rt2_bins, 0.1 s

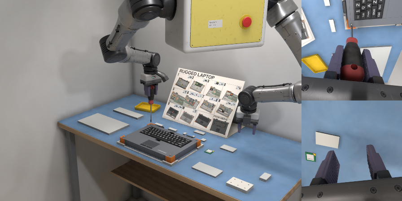R 171 -281 119, 14 -11 -98, -62 -79 0, 52. L 549 47 215, 0 0 -100, -26 97 0, 31. Base. Camera -1154 623 829, 89 -30 -34, -32 -95 -1

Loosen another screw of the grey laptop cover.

0 128 128 128 128 128 128 114 128 128 127 129 130 83 255 128 128 128
